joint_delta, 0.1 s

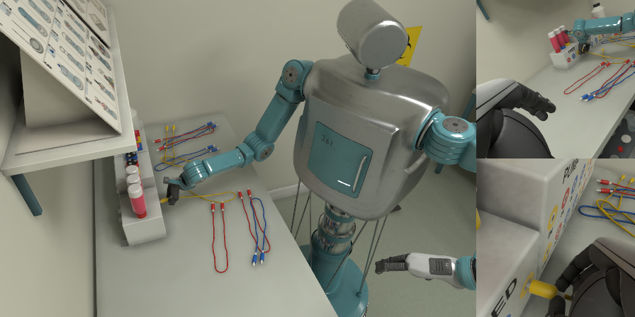R joints 22 12 -1 84 -22 -89 122, 507 -416 42, 50 -2 -87, -39 -90 -20, 0, tips 15 41 104, 19 55 106, 7 45 63. L joints 85 103 -95 122 133 -53 -48, 289 328 251, -18 -34 -92, -64 75 -15, 96, tips 15 12 123, 21 -106 124, 4 -106 125. Torso joints 373. Base. Camera 884 410 978, -51 -58 -64, -75 66 0

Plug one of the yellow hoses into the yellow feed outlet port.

R502499500503500502494501t504513493i503485492m500499501 L500498500498500500500500 B500500500
